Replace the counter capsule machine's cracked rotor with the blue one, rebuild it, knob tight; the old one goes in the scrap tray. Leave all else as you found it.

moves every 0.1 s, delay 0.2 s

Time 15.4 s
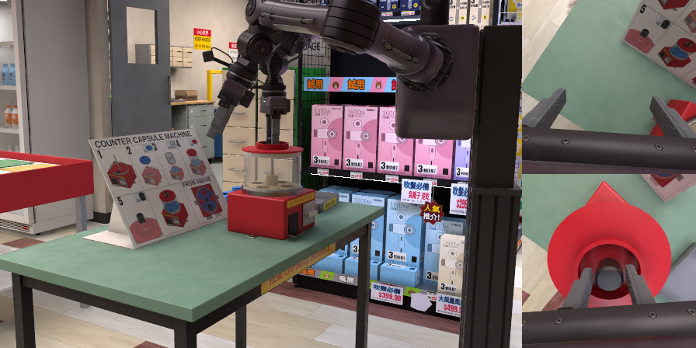C509 R509544652500600500496500600043e558454705 L474531584458591503507500600110e543475522

R502499501500554500500e499500497
R502499501500554500500e499500497
R502499501500554500500e498501497
R501500500500553500500e499500497
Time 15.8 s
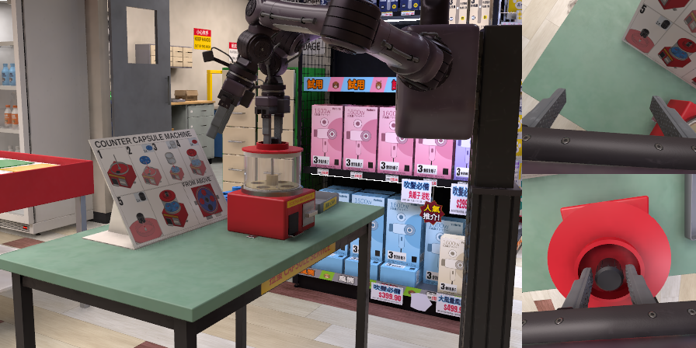C509 R509544652500600500571500570043e558454705 L474531584458591503507500600110e543475522

R501500501500553500500e499501497
R502499501500554500500e499501498
R502499500500554500500e499500498
R502499500500554500500e498502498
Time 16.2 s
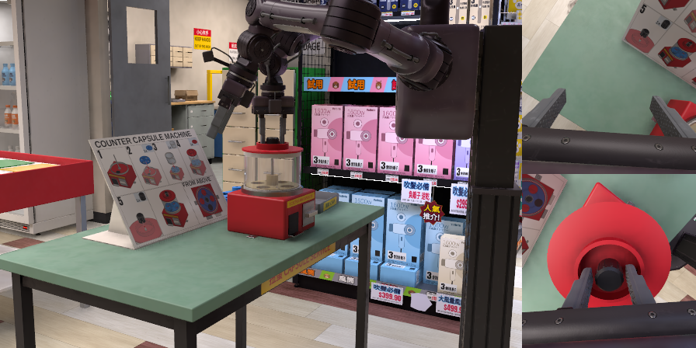C509 R509544652500600500600500495043e558454705 L474532584458591503507500600110e543475522

R502500501500554500500e499501498
R501500501500553500483e498503499
R501499500500548500500e499501498
R501499501500540500500
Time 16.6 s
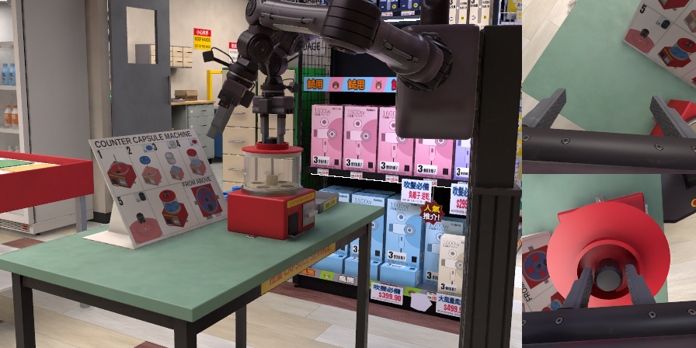C509 R509544652500600500563500423043e558454705 L474531584458591503507500600110e543474522

R502499501500524500500e499502499
hold
hold
hold
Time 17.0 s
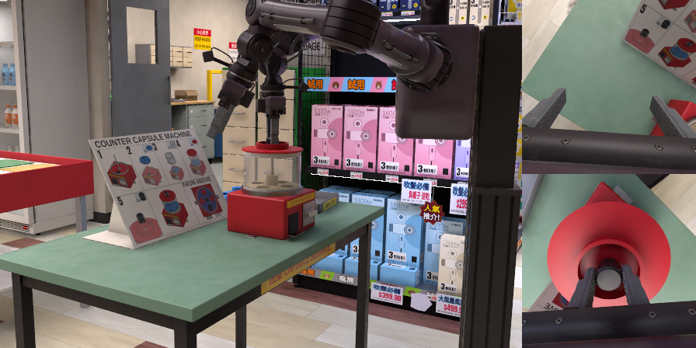C509 R509544652500600500520500402033e558454705 L474531584458591503507500600110e543475522

R502500501500500500491
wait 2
R502500501500477500500
R502500501500454500500
R502500501500447500500e505487491
R502500501500446500500
